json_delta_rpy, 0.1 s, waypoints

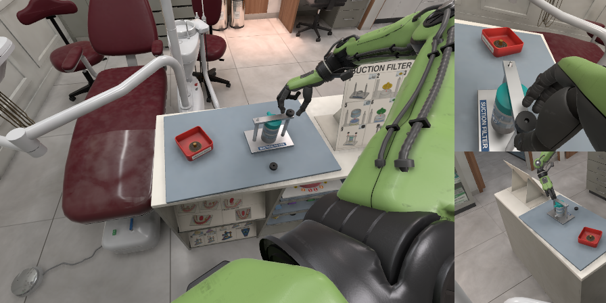R 440 -490 155, -16 20 -97, 77 64 0, 36, tips 15 21 125, 24 72 126, 6 72 125, -10 40 66. Base. Camera 113 -38 625, 50 -30 -81, -52 -86 0

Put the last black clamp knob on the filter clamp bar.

{"arm": {"position": {"x": -0.1, "y": 0.2, "z": 44.5}, "rotation": {"roll": -0.1, "pitch": 0.0, "yaw": 0.1}, "thumb": {"thumb_x": -1.5, "thumb_y": 0.1, "thumb_z": -0.5}, "index": {"index_x": 0.0, "index_y": 0.1, "index_z": 0.0}, "middle": {"middle_x": 0.0, "middle_y": 0.1, "middle_z": 0.0}, "ring": {"ring_x": 0.0, "ring_y": 0.3, "ring_z": -0.6}}, "base": {"forward": 0.0, "left": 0.1, "turn_left": 0.0}}
